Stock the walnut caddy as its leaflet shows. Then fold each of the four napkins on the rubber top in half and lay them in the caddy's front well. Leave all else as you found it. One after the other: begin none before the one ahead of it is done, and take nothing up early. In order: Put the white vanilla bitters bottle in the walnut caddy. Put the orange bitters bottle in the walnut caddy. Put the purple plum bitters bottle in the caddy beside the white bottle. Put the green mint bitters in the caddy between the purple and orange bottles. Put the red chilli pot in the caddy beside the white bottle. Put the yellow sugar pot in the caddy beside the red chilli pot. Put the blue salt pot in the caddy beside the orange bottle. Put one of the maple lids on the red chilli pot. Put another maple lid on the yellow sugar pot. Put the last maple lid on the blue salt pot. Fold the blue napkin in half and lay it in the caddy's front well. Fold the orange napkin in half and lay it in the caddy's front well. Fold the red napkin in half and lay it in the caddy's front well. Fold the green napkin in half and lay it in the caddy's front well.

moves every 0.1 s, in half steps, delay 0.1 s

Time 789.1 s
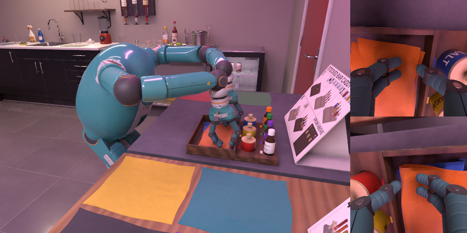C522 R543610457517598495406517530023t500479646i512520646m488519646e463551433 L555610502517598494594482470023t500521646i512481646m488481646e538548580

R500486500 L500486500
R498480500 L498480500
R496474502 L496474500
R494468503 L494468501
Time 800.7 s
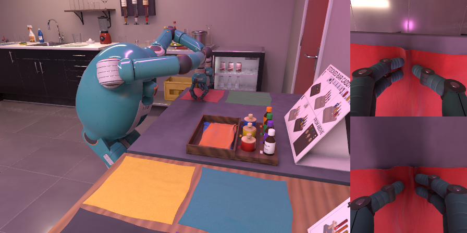C522 R531616610499600500405499531017t500484643i512518645m488518645e505553541 L545616655499600501595501469012t500514643i512485645m488484645e488530693

Rt500499501i500498500m500499500 Lt500503501i500499501m500499501
Rt500498501i500499500 Lt500502501
hold
Rt500502500i500497500m500498500 Li500499501
Ri500496500 Lt500502501i500498501m500498501
Rt500503499i500495499m500497499 Lt500503501
Rt500503499i500495499m500496499 Li500497501
Rm500497500 Lt500504501m500498501
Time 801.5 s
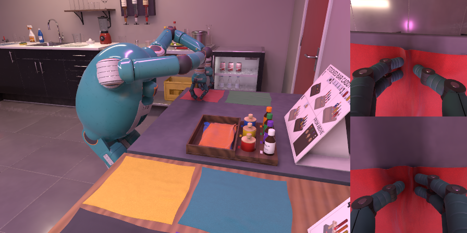C522 R531616610499600500405499531015t500485644i512518646m488517645e505553541 L545616655499600501595501469015t500516644i512485646m488484646e488530693

Rt500501500 Li500496501m500497501
Rt500499501i500497500m500500501 L500504502t500505502
Rt500498501 Lm500497502
Ri500500501m500501501 Lt500505502i500496502m500497502
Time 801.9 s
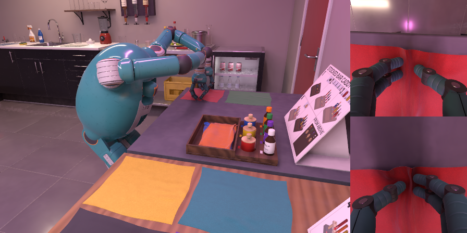C522 R531616610499600500405499531011t500486643i512515645m488515645e505553541 L545616655499600501595501469017t500517645i512484646m488483646e488530693

Lm500496502
Rt500498501
Li500497501
Ri500500501m500501501 Lt500504501
Lm500495501
Rt500501500i500498500m500499500 Lt500499500i500501500m500500501
Rt500504499i500496499m500497499 Lt500495498i500504499m500503499
R502504500t500505498i500495499m500496499 L500504500t500491497i500506498m500506498
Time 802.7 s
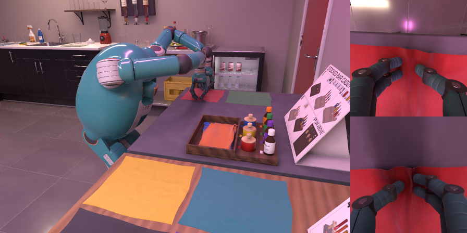C522 R531616610499600500405499531013t500485645i512515646m488515646e505553541 L545616655499600501595501469019t500519646i512482647m488483647e488530694

Li500506498
Rt500503499i500495499m500497499 L502502500
Rt500503500 Li500503499m500503499
Rm500498500 L500502500t500498500i500503500
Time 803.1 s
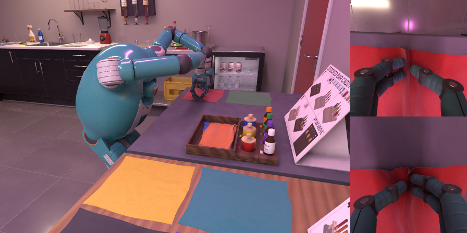C522 R532616610499600500405499531005t500489643i512511645m488511645e505553541 L545616655499600501595501469006t500511643i512488645m488488645e488530693

Ri500498500 Lm500502500
L500502500
R500504500t500499501i500499501 L500504500
Ri500500501m500501501 Lt500501501m500500501
Rt500498501i500501501 Lt500502501i500499501m500499501
hold
Rt500498501 L502504500t500503501i500498501m500497501
R502502500t500497501m500502501 Lt500504502i500497502m500496502
Lt500504502i500496502m500496502
Lt500505502m500495502
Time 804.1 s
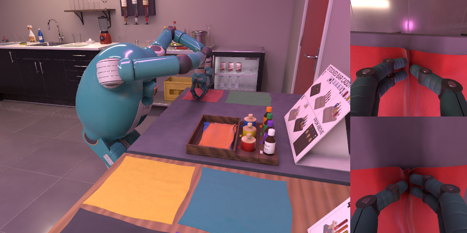C522 R532616610499600500405499531004t500489644i512510645m488510645e505553541 L545616655499600501595501469005t500511644i512489645m488490645e488530693

R500504500i500501501 L500504500t500505502i500496502m500495502
Lt500505502m500494502
Lt500505502i500495502m500494502
Rt500500501m500501501 Lt500503501i500497501m500497501
Rt500504499i500498500m500498500 Lt500496498i500503499m500503499
Rt500508497i500494498m500494498 Lt500489495i500508497m500509497
R500504500t500510495i500492497m500492497 Lt500484493i500512495m500512495
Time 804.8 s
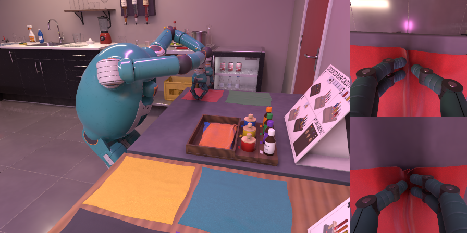C522 R532616610500600500405500531004t500489644i512510646m488510646e505553541 L545616655499600501595501469008t500513645i512488646m488488646e488530693

Rt500506497i500494498m500494498 Lt500486494i500511496m500511496
Rt500503499i500496499m500497499 Lt500490496
Rt500507497i500493497m500494497 Lt500489495i500510496m500510496
Rt500512494i500489495m500490495 Lt500488494i500511496m500511496
hold
Rt500512494m500490496
Ri500489496 Li500512495
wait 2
Rm500490496
Rt500512494i500489495
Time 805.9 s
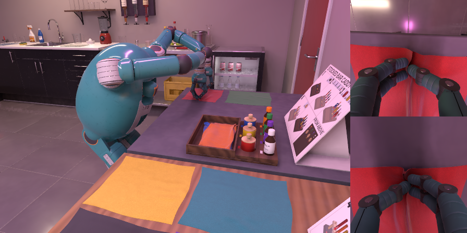C522 R531616611499600500405499531000t500495643i512507645m488507645e505553541 L545616655499600501595501469000t500507643i512492645m488492645e488530693

hold
Rm500489495
R502502498 L502502500
R502498498 L502498500
R502492498 L502492500
R502486500i500489495 L502484500
R500480500 L500480500t500487493
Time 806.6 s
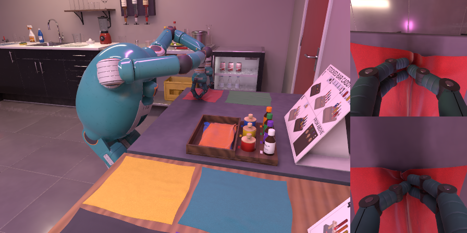C522 R532615610499600500405499531000t500495643i512506645m488506645e505553541 L545615655499600501595501469000t500507643i512493645m488493645e488530693

R498474500 L500476502t500487494
R500472498 L500472502m500510496
R500470498 L500468500
R500472500 L500470500i500511495
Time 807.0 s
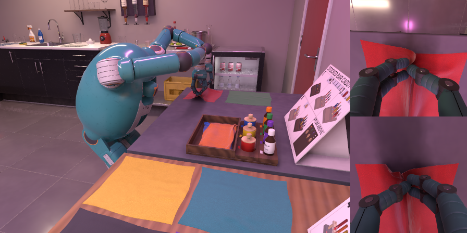C522 R532609610499600500405499531000t500495643i512505645m488506645e505550541 L545610655499600501595501469000t500506643i512493645m488493645e486529694

R500476500 L500478500t500487493m500511495
R500486500 L500486502i500512495
R500494500
hold
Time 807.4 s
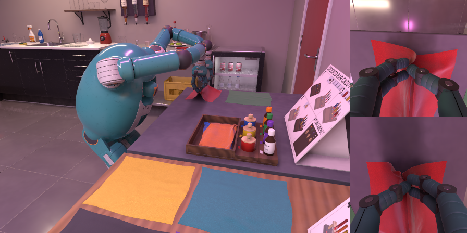C522 R532605610499600500405499531000t500495643i512505645m488506645e505548541 L545606655499600501595501469000t500506643i512493645m488494645e484529694

L502500500
hold
hold
hold
R500486498 L500486500
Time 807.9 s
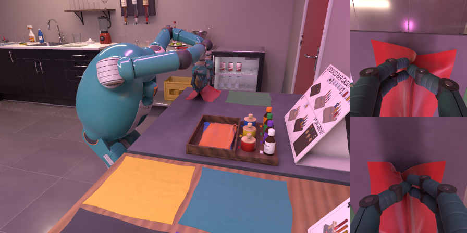C522 R532605611499600500405499531000t500495643i512505645m488506645e505547541 L545605655499600501595501469000t500506643i512493645m488494645e484529694

R500468498 L500468500
R502446498 L500446500
R502432496 L500432496498500500500
R501426488e497454494 L501428488e498506504
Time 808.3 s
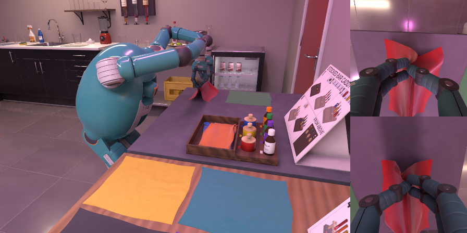C522 R532596610499600500405499531000t500495643i512505645m488506645e505544541 L545597655499600501595501469000t500506643i512493645m488494645e483528694

R501430476e502456478 L499430476
R499442456e511464457 L499440458500500498500e510502501
R497454439500500500500t500512494 L496454441e535504492
R494466427 L492468429
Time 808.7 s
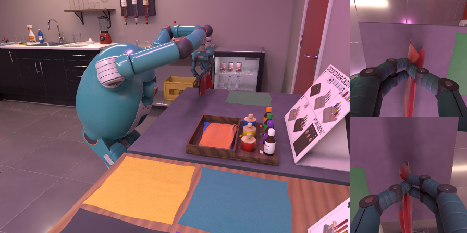C522 R532584605500600500405500531000t500495643i512505644m488506645e505535536 L545584650501600500595499469000t500506643i512493645m488494645e484529694

R491474421 L491474421
R487488416498500500500 L487488418500500502500
R483492416 L483494416
R481498415 L481498415
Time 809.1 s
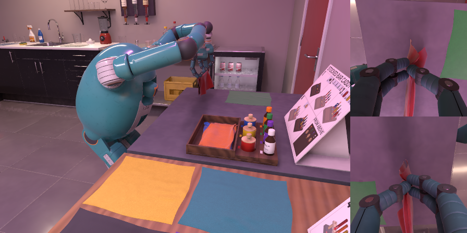C522 R529578586501600500405501531000t500495643i512505644m488507645e509533518 L542578631500600500595500469000t500506643i512493645m488494645e495530691

R481500415e501502414 L481500415
R479500415e497502415 L479502413
R479500415e493502417 L479502413
R481502415e487500416 L479502415
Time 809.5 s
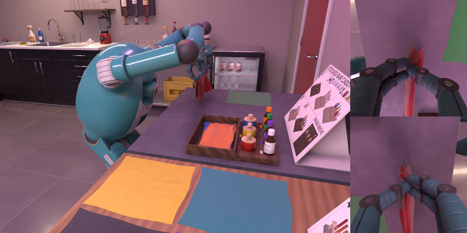C522 R524578568500600500405500531000t500495643i512505644m488506645e509533499 L537578613500600501595500469000t500506643i512493645m488494645e510531684

R481498415e475480417 L481500415e569496441
R479500417e471482418 L481502415
R479500417e470496422 L479502415
R479500415e468508422 L479502413
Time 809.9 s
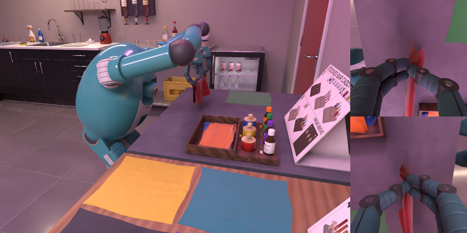C522 R519578550500600500405500531000t500495643i512505644m488506645e504531481 L533578595500600501595500469000t500506643i512493645m488494645e525531671

R479500415e462508421 L479502413
R481500415e456504423 L479500415
R481500417 L479500415
R479500417 L479502415
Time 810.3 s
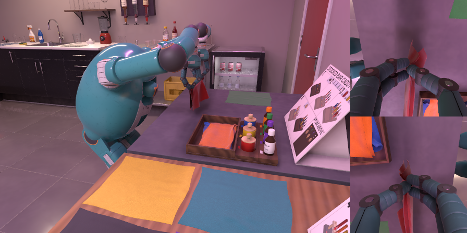C522 R515578532500600500405500531000t500495643i512505644m488506645e496533463 L528578577500600501595500469000t500506643i512493645m488494645e537530653

R479502415 L479504415
R481500415 L479502415
R479500417 L477502415
R477502417e426500444 L477504415498500500500
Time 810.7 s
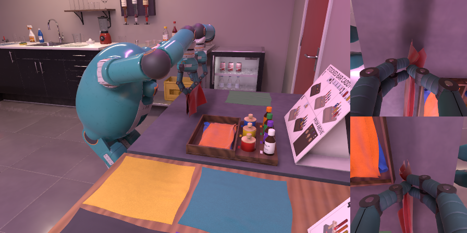C522 R510578514500600500405500531000t500495643i512505644m488506645e483535449 L523578559500600501595500469000t500506643i512493645m488494645e543528633

R475502417 L475504415e503494414
R475504417 L475504417e497492413
R475502419 L475504417e491490413
R475506419 L473508417
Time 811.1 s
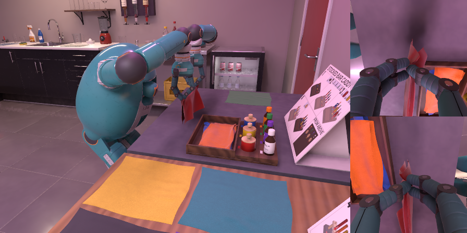C522 R504578496500600500405500531000t500495643i512505644m488506645e465535437 L518578541500600500595500469000t500506643i512493645m488494645e544527613

R475504419 L473506417
R474504423 L474506421
R476502429 L478506427
R482504444 L482506442
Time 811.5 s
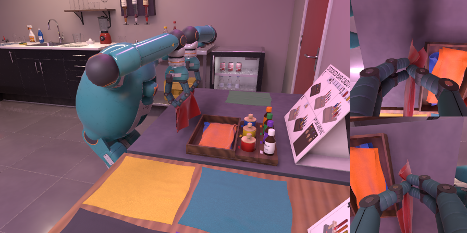C522 R499579479500600500405500531000t500495643i512505644m488506645e446535430 L512579524500600500595500469000t500506643i512493645m488494645e540527595

R488502460 L488504458
R494500481 L494502479
R499500494 L499502494
hold
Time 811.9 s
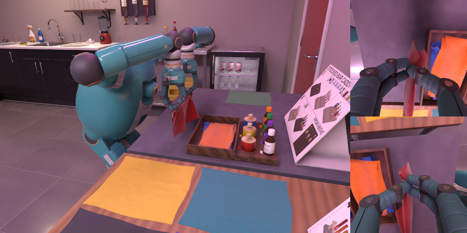C522 R496580472500600500405500531000t500495643i512505644m488506645e436534429 L509580516500600500595500469000t500506643i512493645m488494645e537527586

hold
hold
hold
hold
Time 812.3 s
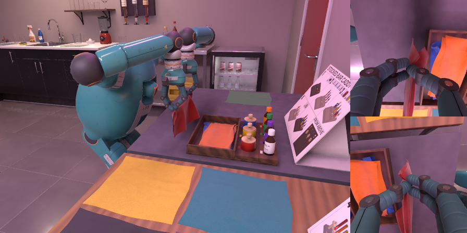C522 R496580472500600500405500531000t500495643i512505644m488506645e436534429 L509580516500600500595500469000t500506643i512493645m488494645e537527586

hold
hold
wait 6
R502500500 L502500500
R508506499 L508506499
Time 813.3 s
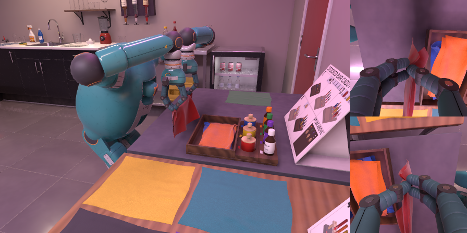C522 R496580472500600500405500531000t500495643i512505644m488506645e436534429 L509580517500600500595500469000t500506643i512493645m488494645e537527586

R515512496 L516514498
R527522493498500498500 L527522493500500498500
R537528490498500496500 L535528490498500496500
R542532488498500496500 L539532490498500496500
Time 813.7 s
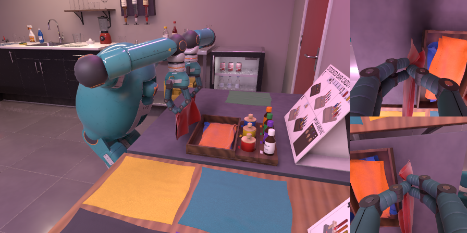C522 R501583471501600499405501531000t500495643i512505644m488506645e439535429 L514584515501600500595499469000t500506643i512493645m488494645e537529586

R542534488498500496500 L543534491498500496500
R543532489498500496500 L545532489498500496500
R546530487498500496500 L546532487498500496500
R548530485499500494500 L546530487498500496500
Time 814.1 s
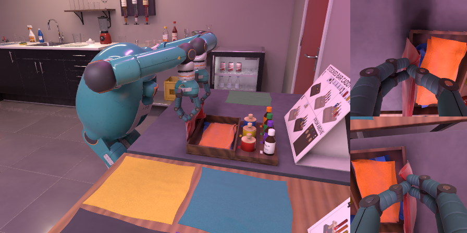C522 R510590468503600498405504531000t500495643i512505644m488506645e444539429 L523591513504600499595496469000t500506643i512493645m488494645e539533586

R548528485499500494500 L546528487499500494500
R548526485499500494500 L548526485499500494500
R548524485499500494500e525510507 L548524485499500494500
R548524485499500494500 L550524487497500494500
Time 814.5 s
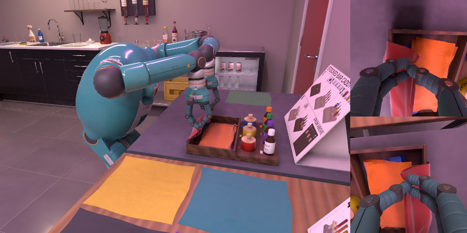C522 R520596465507600498405508531000t500495643i512505644m488506645e450544430 L533597509507600498595492469000t500506643i512493645m488494645e539537585

R550522485499500494500 L550524487
R550524485499500494500 L550524485498500496500
R548524485497500494500 L548524485499500494500
R546522485497500494500 L546522487499498492500
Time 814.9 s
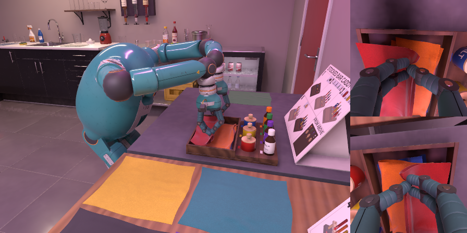C522 R531602461511599497405512530000t500495643i512505644m488507645e456547431 L544602506511599497594489469000t500506643i512493645m488494645e539541583

R544518487499500494500 L544518487497498494500
R533514490 L535514490498500496500
R523512492498500496500 L523510494
R512506497 L510506497498500498500
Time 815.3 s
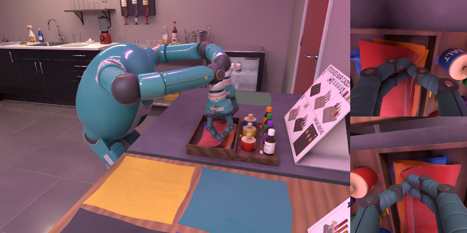C522 R540605459514599496406515530000t500495643i512505644m488507645e462550433 L553606503514599496594485470000t500506643i512493645m488494645e538544581

L504502498498500498500
hold
hold
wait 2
R500504498 L500502500
